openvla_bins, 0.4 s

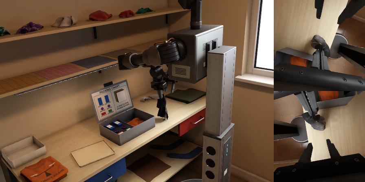R 248 -3 2003, -10 98 18, -75 -19 63, 45. L 177 39 1936, 19 85 49, 75 19 -63, 2. Base. Camera 1746, -7 -93 -36

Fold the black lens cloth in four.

160 114 154 101 125 153 104 125 99 118 123 133 135 0 128 128 128
